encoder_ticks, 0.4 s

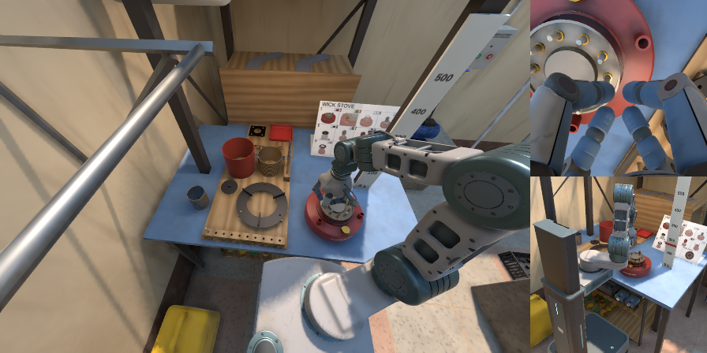R joints 62 -88 4 127 0 49 -43, 400 -21 175, 0 0 -100, 36 93 0, 18, tips 0 -19 157, 19 0 157, 0 19 158, -19 0 157. Torso joints 589. Base. Head 7 53. Camera 13 172 793, 60 7 -79, 12 -99 0
2757,1048,2093,3499,2048,2602,1559,18,0,-19,157,19,0,157,0,19,158,-19,0,157,589,0,0,2048,2127,2647

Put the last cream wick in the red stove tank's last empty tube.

2619,954,2084,3482,2046,2628,1790,18,0,-19,158,19,0,157,0,19,157,-20,0,158,588,0,0,2048,2127,2647
